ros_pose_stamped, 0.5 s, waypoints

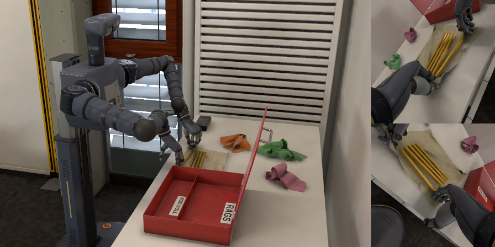R 369 39 829, -23 -15 -96, 95 19 -26, 60, tips 15 9 125, 21 84 125, 4 84 125, -12 85 122, -27 87 110. L 405 248 822, 2 -1 -100, -89 45 -2, 0, tips 15 -40 125, 21 -51 126, 4 -49 125, -13 -47 121, -27 -49 109. Base. Camera 1031 -1624 1747, -31 87 -38, 94 33 0
right_pose: {position: {x: 0.3692, y: 0.0395, z: 0.8285}, orientation: {x: -0.622, y: -0.770, z: 0.135, w: 0.043}}
right_gripper: {position: 0.0599}
right_thumb: {thumb_x: 0.0147, thumb_y: 0.0093, thumb_z: 0.1246}
right_index: {index_x: 0.0210, index_y: 0.0843, index_z: 0.1254}
right_middle: {middle_x: 0.0040, middle_y: 0.0841, middle_z: 0.1254}
right_ring: {ring_x: -0.0124, ring_y: 0.0850, ring_z: 0.1220}
right_little: {little_x: -0.0274, little_y: 0.0873, little_z: 0.1096}
left_pose: {position: {x: 0.4052, y: 0.2480, z: 0.8221}, orientation: {x: -0.526, y: 0.850, z: -0.009, w: 0.009}}
left_gripper: {position: 0.0000}
left_thumb: {thumb_x: 0.0147, thumb_y: -0.0404, thumb_z: 0.1252}
left_index: {index_x: 0.0213, index_y: -0.0514, index_z: 0.1260}
left_middle: {middle_x: 0.0038, middle_y: -0.0493, middle_z: 0.1254}
left_ring: {ring_x: -0.0130, ring_y: -0.0470, ring_z: 0.1212}
left_little: {little_x: -0.0272, little_y: -0.0488, little_z: 0.1094}
base: {forward: 0.0000, left: 0.0000, turn_left: 0.000}

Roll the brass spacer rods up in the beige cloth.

right_pose: {position: {x: 0.3785, y: 0.0465, z: 0.8275}, orientation: {x: -0.623, y: -0.770, z: 0.133, w: 0.039}}
right_gripper: {position: 0.0598}
right_thumb: {thumb_x: 0.0148, thumb_y: 0.0100, thumb_z: 0.1243}
right_index: {index_x: 0.0210, index_y: 0.0838, index_z: 0.1253}
right_middle: {middle_x: 0.0040, middle_y: 0.0837, middle_z: 0.1254}
right_ring: {ring_x: -0.0123, ring_y: 0.0847, ring_z: 0.1220}
right_little: {little_x: -0.0273, little_y: 0.0872, little_z: 0.1096}
left_pose: {position: {x: 0.4046, y: 0.2478, z: 0.8224}, orientation: {x: -0.526, y: 0.850, z: -0.009, w: 0.009}}
left_thumb: {thumb_x: 0.0161, thumb_y: -0.0528, thumb_z: 0.1209}
left_index: {index_x: 0.0205, index_y: -0.0434, index_z: 0.1231}
left_middle: {middle_x: 0.0041, middle_y: -0.0462, middle_z: 0.1239}
left_ring: {ring_x: -0.0130, ring_y: -0.0468, ring_z: 0.1211}
left_little: {little_x: -0.0271, little_y: -0.0495, little_z: 0.1094}
base: {forward: 0.0000, left: 0.0000, turn_left: -0.001}
